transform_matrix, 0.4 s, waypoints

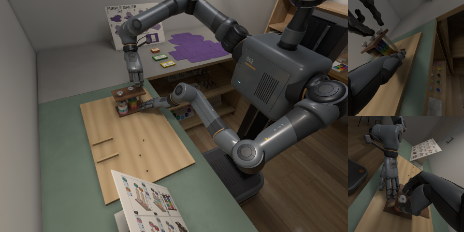R 518 -327 152, 1 -1 -100, 17 98 -1, 30, tips 17 23 124, 26 70 125, 6 70 124, -13 40 67. L 446 -220 5, 4 -4 -100, -69 72 -6, 28, tips 58 -103 74, 33 -143 96, 6 -153 101, -22 -144 97. Base. Camera 707 388 660, -34 -62 -71, -90 44 5
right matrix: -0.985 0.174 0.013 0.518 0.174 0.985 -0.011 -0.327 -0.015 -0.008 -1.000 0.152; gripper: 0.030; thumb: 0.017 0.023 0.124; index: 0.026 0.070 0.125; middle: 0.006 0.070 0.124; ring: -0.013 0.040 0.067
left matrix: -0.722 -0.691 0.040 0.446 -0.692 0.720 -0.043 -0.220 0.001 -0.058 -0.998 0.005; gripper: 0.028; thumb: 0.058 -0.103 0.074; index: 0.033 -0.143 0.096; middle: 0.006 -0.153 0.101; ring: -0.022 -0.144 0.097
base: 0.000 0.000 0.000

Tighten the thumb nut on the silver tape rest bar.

right matrix: -0.724 -0.690 -0.001 0.518 -0.690 0.724 -0.001 -0.327 0.002 0.000 -1.000 0.151
left matrix: -0.719 -0.695 -0.006 0.446 -0.695 0.719 -0.002 -0.216 0.006 0.003 -1.000 -0.005; gripper: 0.013; thumb: 0.059 -0.103 0.074; index: 0.033 -0.144 0.096; middle: 0.005 -0.136 0.116
